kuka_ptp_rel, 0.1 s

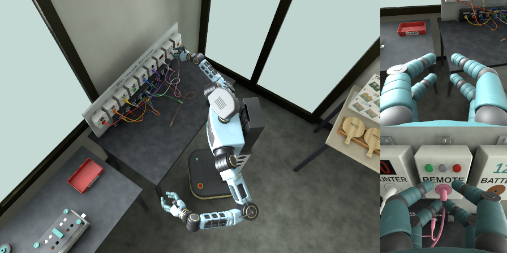R joints -36 22 71 110 60 -39 75, 276 -723 211, 75 -59 -29, -62 -79 0, 25, tips 19 -22 131, 19 19 131, -19 8 131, -19 -9 131. L joints -47 54 56 119 123 -64 31, 400 358 255, 58 -70 -42, -77 -64 0, 21, tips 19 19 131, 19 -19 131, -19 -19 131, -19 19 131. Torso joints 664. Base. Camera 342 672 1731, -7 -45 -89, -99 11 3

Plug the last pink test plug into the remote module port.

R: PTP_REL {A1 0.36, A2 0.47, A3 -0.30, A4 -0.57, A5 -0.25, A6 0.08, A7 0.08}
R: GRIP(25.6)
L: PTP_REL {A1 0.00, A2 0.04, A3 -0.02, A4 0.02, A5 -0.02, A6 0.05, A7 0.04}
L: GRIP(21.8)
